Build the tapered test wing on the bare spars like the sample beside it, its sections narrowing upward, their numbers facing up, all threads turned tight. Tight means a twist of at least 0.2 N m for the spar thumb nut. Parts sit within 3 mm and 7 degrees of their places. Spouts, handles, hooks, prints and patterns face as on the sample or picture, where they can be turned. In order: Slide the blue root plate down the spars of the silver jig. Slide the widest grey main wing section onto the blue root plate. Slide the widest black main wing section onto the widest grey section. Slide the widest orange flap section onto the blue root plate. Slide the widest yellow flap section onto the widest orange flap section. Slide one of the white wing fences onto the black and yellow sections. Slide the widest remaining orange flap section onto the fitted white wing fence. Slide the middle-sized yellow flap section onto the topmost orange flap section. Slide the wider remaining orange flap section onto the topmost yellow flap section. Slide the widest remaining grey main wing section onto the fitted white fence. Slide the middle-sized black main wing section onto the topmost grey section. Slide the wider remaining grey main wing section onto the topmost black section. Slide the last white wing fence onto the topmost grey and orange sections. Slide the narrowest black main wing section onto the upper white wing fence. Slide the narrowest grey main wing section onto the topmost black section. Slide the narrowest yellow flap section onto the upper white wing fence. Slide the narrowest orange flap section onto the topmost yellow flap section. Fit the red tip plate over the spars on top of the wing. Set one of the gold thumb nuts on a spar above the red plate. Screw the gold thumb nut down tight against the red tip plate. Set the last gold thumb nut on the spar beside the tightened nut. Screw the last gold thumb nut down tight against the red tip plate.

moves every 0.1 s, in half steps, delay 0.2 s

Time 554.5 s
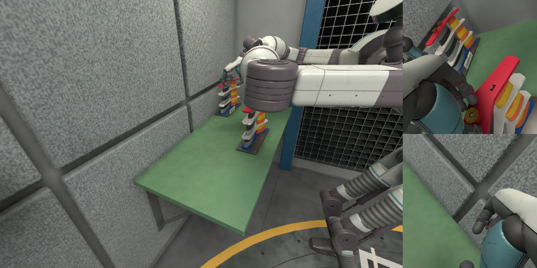C530 R547576528500600500401500512031t524522636i524594638m509554593e671550578 L575589497502600500518500402034t521469654i534414655m509415654e544533360

L504500501499412502500i500501500
L502500501499406502500e512474586
L500500502499402502500
L500500502498398500500e525480611
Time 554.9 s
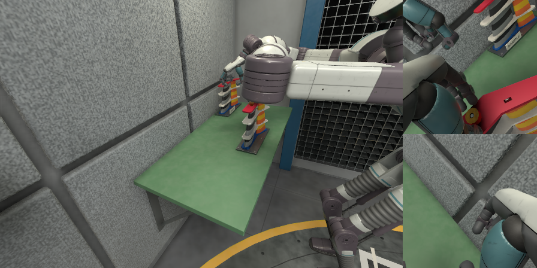C530 R547575528500600500401500512031t524522636i524594638m509554593e670550578 L575589497502600500572499430034t521469654i534415655m509415654e545530369

L502502501496398501500e536442615
L500498502497418503500e540412593
L502496501497456503500
hold
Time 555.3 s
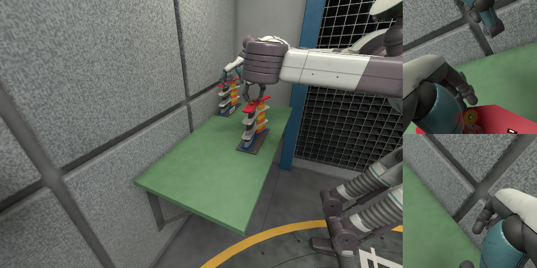C530 R547575528501600500401500512031t524522636i524594638m509554593e671549577 L574589497502600501600498496034t521469654i534415655m509415654e550523390

hold
hold
hold
hold
